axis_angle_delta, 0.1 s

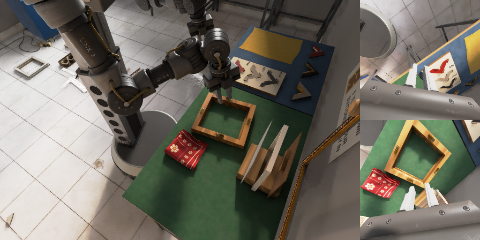R 481 -139 188, 24 -3 -97, 77 61 17, 26. L 337 226 151, 21 11 -97, 87 44 24, 16. Base. Camera 480 -647 741, -19 55 -81, 96 26 -5

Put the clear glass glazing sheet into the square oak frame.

right position: 3.0 -3.0 1.6; rotation: 0.15 0.06 -0.99 15.3
left position: 0.0 0.0 0.0; gripper: 1.7
base: 0.0 0.0 0.0
